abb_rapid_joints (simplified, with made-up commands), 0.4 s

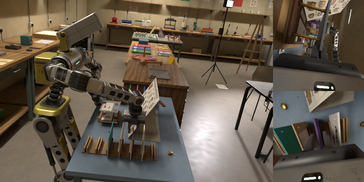R joints 103 50 -122 83 -68 66 114, 498 -291 108, 0 18 -98, 100 1 0, 30. L joints 29 59 -95 129 82 32 40, 284 31 106, 54 -84 0, 0 0 100, 5. Torso joints 437. Base. Camera 512 -1387 742, -1 94 -35, 99 5 10
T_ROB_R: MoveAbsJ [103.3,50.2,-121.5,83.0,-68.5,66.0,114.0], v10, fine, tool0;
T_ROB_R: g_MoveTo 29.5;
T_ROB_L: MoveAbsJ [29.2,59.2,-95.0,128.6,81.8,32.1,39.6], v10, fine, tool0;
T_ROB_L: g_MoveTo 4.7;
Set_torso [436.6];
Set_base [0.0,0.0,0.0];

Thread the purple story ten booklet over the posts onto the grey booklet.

T_ROB_R: MoveAbsJ [103.7,50.4,-121.4,83.3,-68.4,66.4,114.1], v10, fine, tool0;
T_ROB_R: g_MoveTo 0.0;
T_ROB_L: MoveAbsJ [28.9,59.1,-94.8,128.6,82.4,32.2,38.8], v10, fine, tool0;
T_ROB_L: g_MoveTo 0.0;
